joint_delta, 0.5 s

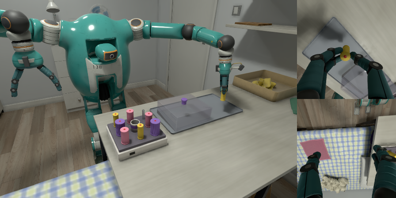R joints 83 88 -65 119 103 -90 -40, 377 -311 1034, 0 0 -100, 0 100 0, 126, tips 0 -75 146, 12 74 147, -12 74 147. L joints 66 75 -58 70 -97 82 -36, 529 513 937, 11 10 -99, 69 -72 0, 16, tips 0 16 145, 12 -17 147, -12 -16 147. Torso joints 486. Base. Camera 1099 -186 1310, -80 38 -46, 43 91 0

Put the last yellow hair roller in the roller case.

L545479505685490574709485t500489496i500508497m500509496 B500500500
